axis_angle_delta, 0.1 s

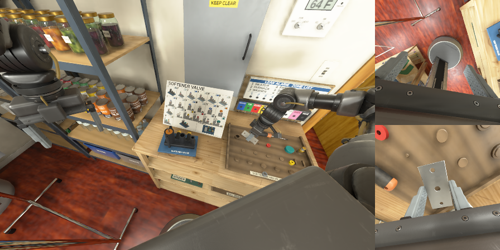R 412 -527 920, 12 6 -99, -41 91 1, 44. L 435 195 1232, -10 11 -99, 25 -96 -13, 110. Head -20 48. Camera 123 -28 1511, 63 -23 -74, -34 -94 0

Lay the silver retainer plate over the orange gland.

right position: 1.1 4.7 2.6; rotation: 0.01 0.26 -0.97 6.2; gripper: 3.4
left position: 0.1 0.1 0.0; rotation: -0.96 0.28 -0.03 0.1
